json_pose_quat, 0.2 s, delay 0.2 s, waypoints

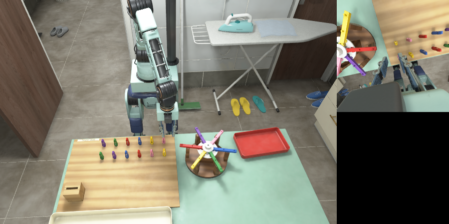R 419 92 164, 1 0 -100, 3 -100 0, 38. Base. Camera 1163 82 1131, -67 1 -74, 4 100 -2
{"arm": {"position": [0.419, 0.092, 0.164], "rotation": [0.001, 1.000, 0.014, 0.007], "gripper": 0.038}, "base": [0.000, 0.000, 0.000]}

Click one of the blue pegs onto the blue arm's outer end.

{"arm": {"position": [0.394, 0.016, 0.143], "rotation": [0.004, 0.920, 0.391, 0.004]}}
